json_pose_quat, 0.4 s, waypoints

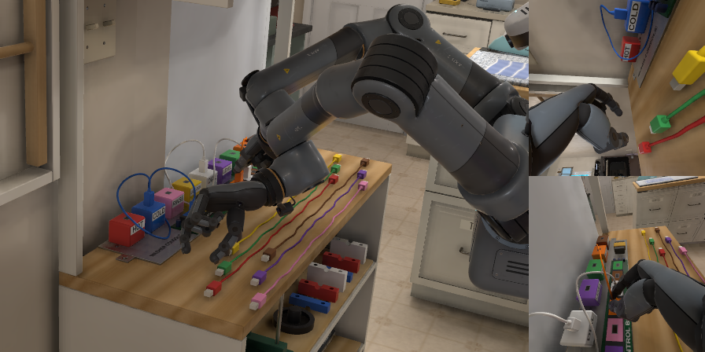R 602 -118 59, 65 -8 -75, -34 -92 -19, 0, tips 17 38 123, 24 53 124, 6 44 64, -13 41 58. L 540 279 58, 7 76 -64, -96 -11 -24, 18, tips 16 -22 123, 26 -70 124, 6 -44 75, -13 -40 66. Base. Camera 161 1356 607, 24 -91 -34, -95 -29 8
{"right": {"position": [0.602, -0.118, 0.059], "rotation": [0.031, -0.916, 0.197, -0.349], "gripper": 0.000, "thumb": [0.017, 0.038, 0.123], "index": [0.024, 0.053, 0.124], "middle": [0.006, 0.044, 0.064], "ring": [-0.013, 0.041, 0.058]}, "left": {"position": [0.540, 0.279, 0.058], "rotation": [0.355, -0.709, 0.563, 0.231], "gripper": 0.018, "thumb": [0.016, -0.022, 0.123], "index": [0.026, -0.070, 0.124], "middle": [0.006, -0.044, 0.075], "ring": [-0.013, -0.040, 0.066]}, "base": [0.000, 0.000, 0.000]}

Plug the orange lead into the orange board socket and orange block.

{"right": {"position": [0.601, -0.117, 0.060], "rotation": [0.033, -0.919, 0.196, -0.340], "thumb": [0.018, 0.043, 0.121], "index": [0.024, 0.047, 0.122], "middle": [0.006, 0.045, 0.064], "ring": [-0.013, 0.042, 0.057]}, "left": {"position": [0.542, 0.279, 0.057], "rotation": [0.354, -0.709, 0.564, 0.232], "index": [0.025, -0.070, 0.124]}, "base": [0.000, 0.000, 0.001]}
